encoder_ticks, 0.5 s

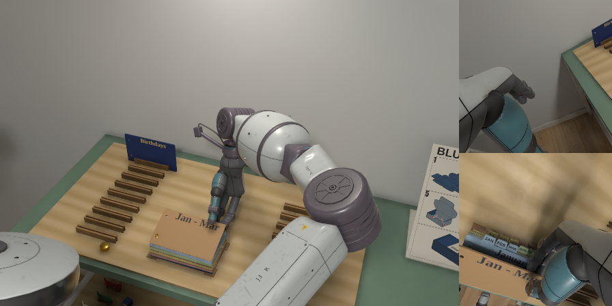R joints 152 37 -121 86 128 -100 56, 676 -193 93, -88 14 -45, 41 -24 -88, 15, tips 22 40 153, 34 75 154, 9 76 155. L joints 87 73 -9 113 77 -101 25, 632 493 243, 0 0 -100, -100 0 0, 119, tips 21 13 152, 30 -130 154, 6 -130 154. Torso joints 277. Base. Camera -190 -407 985, 78 16 -61, 21 -98 1
3777,2468,668,3024,3505,915,2684,15,22,40,153,34,75,154,9,76,155,3034,2879,1945,3334,2919,902,2334,119,21,13,152,30,-130,154,6,-130,154,277,0,0,2048

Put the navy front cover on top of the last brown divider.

3798,2500,743,3069,3342,1020,2706,14,22,41,153,34,75,154,9,76,155,3031,2881,1947,3334,2920,903,2333,119,21,13,152,30,-130,154,6,-130,154,277,0,0,2048
